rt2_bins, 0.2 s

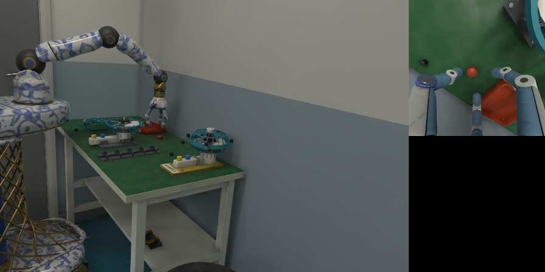R 584 -254 86, -1 1 -100, 9 100 1, 62, tips 0 -39 147, 33 20 146, -34 19 146. Base. Camera -667 -1376 509, 81 53 -27, 57 -82 9

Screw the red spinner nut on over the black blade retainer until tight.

0 138 125 109 128 128 128 143 128 128 128 128 128 128 128 128 128 128 128 128
